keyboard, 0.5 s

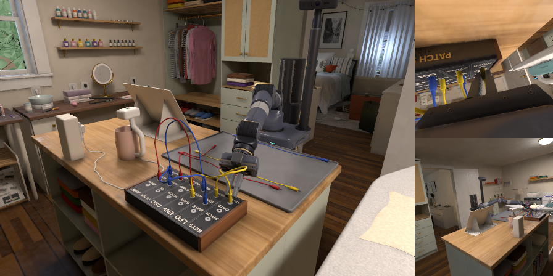R 66 399 630, -31 58 -75, 92 -1 -39, 11. Base. Camera 470, 0 34 94, 100 1 0

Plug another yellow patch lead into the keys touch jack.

> r1 s1 k1 x10
